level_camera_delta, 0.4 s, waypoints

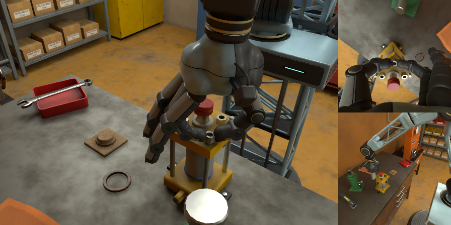R 65 331 389, -6 100 -1, -99 -6 -11, 11, tips 0 -19 157, 30 95 176, 0 15 159, -30 95 176. Base. Camera 1398, 0 58 81, 100 0 0

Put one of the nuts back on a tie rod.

R500502500501500500502t500499500i500500500m500501500r500500500 B500500500
